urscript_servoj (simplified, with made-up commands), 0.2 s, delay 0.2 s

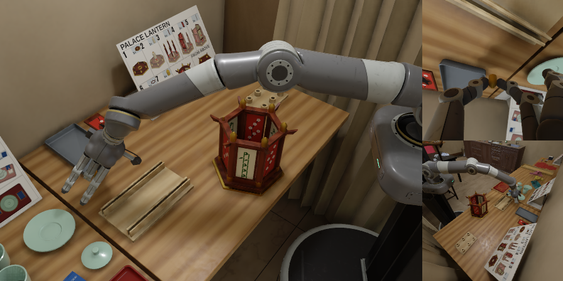R joints -1 76 17 41 -43 44 -70, 940 79 86, 47 -4 -88, 16 99 4, 14, tips 0 -20 175, 30 108 169, 0 18 177, -30 105 172. Torso joints 805. Base. Camera 488 805 969, 10 -71 -69, -99 -15 2
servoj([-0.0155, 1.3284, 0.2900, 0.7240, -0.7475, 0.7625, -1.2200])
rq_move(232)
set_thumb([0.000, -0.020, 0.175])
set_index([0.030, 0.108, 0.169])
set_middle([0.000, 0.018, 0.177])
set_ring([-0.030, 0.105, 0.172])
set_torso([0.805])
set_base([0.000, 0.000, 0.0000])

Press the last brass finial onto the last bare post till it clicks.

servoj([0.0479, 1.0347, 0.3158, 1.0424, -0.7905, 0.7760, -1.1239])
rq_move(254)
set_thumb([0.000, 0.003, 0.165])
set_index([0.030, 0.095, 0.175])
set_middle([0.000, -0.017, 0.159])
set_ring([-0.030, 0.108, 0.171])
set_torso([0.806])
set_base([0.000, 0.000, -0.0001])
